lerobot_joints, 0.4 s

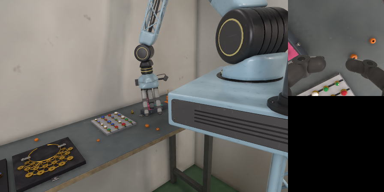R joints 35 40 21 127 -43 24 -109, 525 -152 90, -6 -3 -100, -67 74 1, 31, tips 0 -29 158, 30 122 159, 0 26 161, -30 125 157. Torso joints 609. Base. Camera -55 582 457, 62 -72 -31, -77 -63 -7
{"j1.pos": 35.2, "j2.pos": 39.6, "j3.pos": 21.5, "j4.pos": 127.2, "j5.pos": -43.5, "j6.pos": 23.8, "j7.pos": -108.7, "grip.pos": 21, "thumb_x.pos": 0.0, "thumb_y.pos": -28.6, "thumb_z.pos": 158.4, "index_x.pos": 30.3, "index_y.pos": 122.3, "index_z.pos": 159.1, "middle_x.pos": 0.0, "middle_y.pos": 25.9, "middle_z.pos": 160.5, "ring_x.pos": -30.3, "ring_y.pos": 124.7, "ring_z.pos": 156.9, "t1.pos": 609.2, "forward.pos": 0.0, "left.pos": 0.0, "turn_left.pos": 0.0}

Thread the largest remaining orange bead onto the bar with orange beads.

{"j1.pos": 23.6, "j2.pos": 43.4, "j3.pos": 13.0, "j4.pos": 131.0, "j5.pos": -53.5, "j6.pos": 11.0, "j7.pos": -92.8, "grip.pos": 21, "thumb_x.pos": 0.0, "thumb_y.pos": -29.2, "thumb_z.pos": 158.4, "index_x.pos": 30.3, "index_y.pos": 125.2, "index_z.pos": 156.3, "middle_x.pos": 0.0, "middle_y.pos": 25.4, "middle_z.pos": 160.4, "ring_x.pos": -30.3, "ring_y.pos": 124.8, "ring_z.pos": 156.8, "t1.pos": 610.0, "forward.pos": 0.1, "left.pos": 0.0, "turn_left.pos": 0.0}
